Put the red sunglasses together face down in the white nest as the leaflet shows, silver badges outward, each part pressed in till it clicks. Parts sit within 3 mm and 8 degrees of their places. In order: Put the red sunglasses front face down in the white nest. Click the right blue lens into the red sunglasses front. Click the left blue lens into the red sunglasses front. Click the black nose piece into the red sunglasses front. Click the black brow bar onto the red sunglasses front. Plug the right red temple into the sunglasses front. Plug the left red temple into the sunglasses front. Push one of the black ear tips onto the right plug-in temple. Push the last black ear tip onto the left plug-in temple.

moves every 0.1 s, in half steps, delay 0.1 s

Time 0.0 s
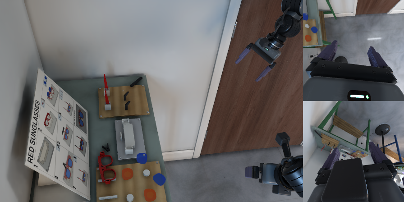C546 R602689474453588488570528434094e670577528 L588686358503585552599503490094e635597272

hold
B500499503
B502495511
B504489523
B505484534
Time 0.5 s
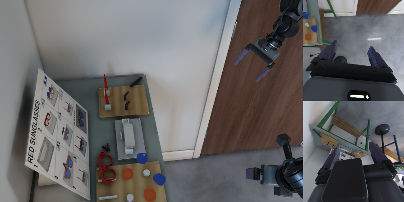C546 R597689473454588486572528437094e664577529 L588686355501585552600503493094e638597272

B507479544
B509475553
B511472561
B512469567
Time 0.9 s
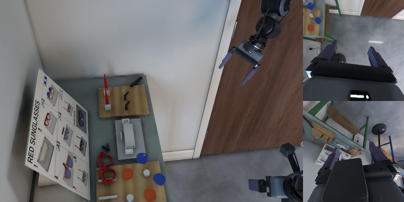C546 R579689465457588479581528449094e636577530 L588686347493585552600503509094e651597273

B512467572
B513466575
B513465576
B513465576
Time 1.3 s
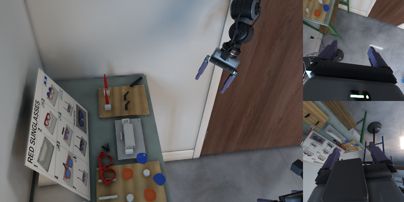C546 R555689448463588470591528469094e596577525 L591686336481585549595503532094e670597278

B513467574
B513469569
B511470564
B509473557
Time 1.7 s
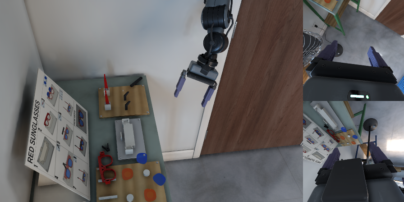C546 R537689427470588462595528489094e560577511 L596686325471585543586503551094e686597286

B508478549
B507482539
B505487529
B502492518
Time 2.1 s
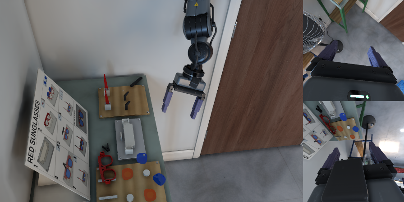C546 R528689414475588459596528502094e541577500 L600686320465585539578503562094e694597292

hold
hold
hold
hold
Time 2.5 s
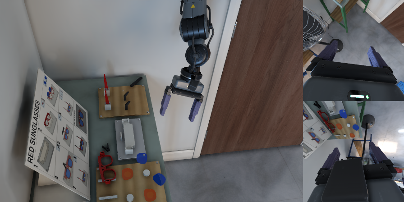C546 R528689413475588459596528503094e539577499 L601686320465585539578503563094e695597293

hold
E491500
E468500
E438500
E415500
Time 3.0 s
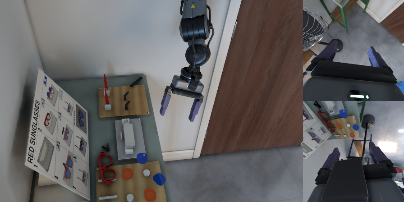C546 R528689413475588459596528503094e539577499 L601686320465585539578503563094e695597293

E412500
E430500
hold
hold
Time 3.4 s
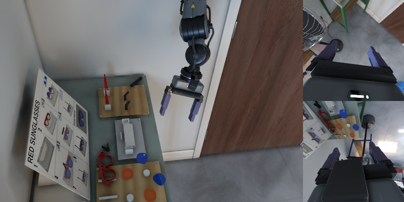C546 R528689413475588459596528503094e539577499 L601686320465585539578503563094e695597293

hold
hold
hold
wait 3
R499498494498502500500
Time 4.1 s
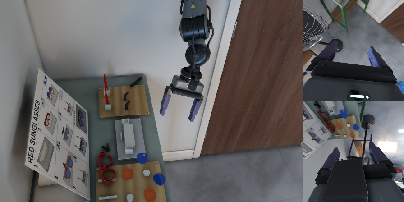C546 R528689413475588459596528503094e539577499 L601686320465585539578503563094e695597293

R496498484494508499500
R492496473490514497500
R487492464483520496500
R483490454479528495500
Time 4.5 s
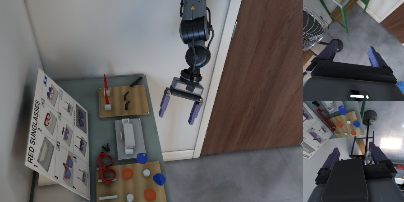C546 R526688407472585454596526490094e539580498 L601686320465585539578503563094e695597293

R480486446475534494500
R477482437469538492500
R474478433464544489500
R472472431459550484500
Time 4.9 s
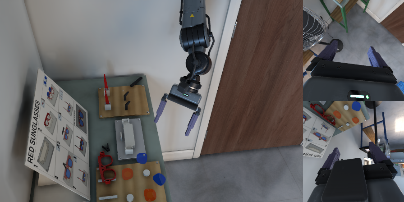C546 R521684394463575445590513458094e537589496 L601686320465585539578503563094e695597293

R468468432453556481500
R463466437448562477500e500562484
R459462443443566472500e506570487
R455462454439570466500
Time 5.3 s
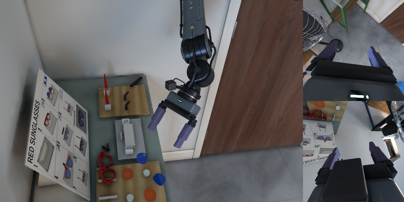C546 R513677379448561440559475423094e537602493 L601686320465585539578503563094e695597293

R448460461432574465500
R444460474428578462500e516574482
R441462486425580458500e522576483
R433464498421580459500e525578478
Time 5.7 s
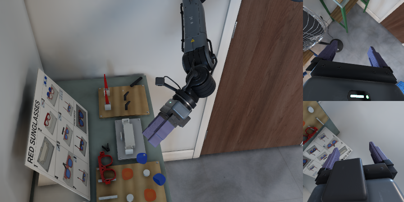C546 R501668373430548447497424435094e540618489 L601686320465585539578503563094e695597293

R424462507415582460500e527576474
R419460516413582460500e528572470
R413456525412580462500e529568463
R408456532408580467500e528564456
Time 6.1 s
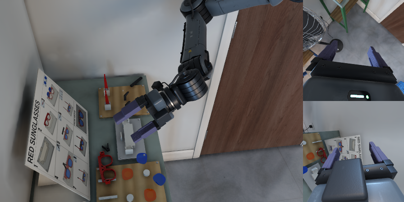C546 R483659376416543467451414511094e547634483 L601686320465585539578503563094e695597293

R407460542409578469500e527560448
R410466549409576469500e526554444
R416480559411576469500e524546440
R428500563415576470500e523540438
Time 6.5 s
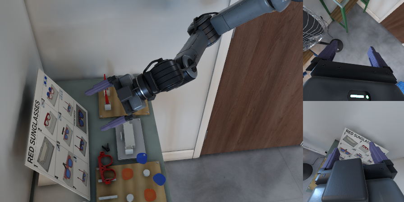C546 R463653387414549487465463586094e554647470 L601686320465585539578503563094e695597293

R443520565417574470500e523536438
R461538562423572469500e526532440
R476554556429570468500e524528442
R489566548433566467500e524522446
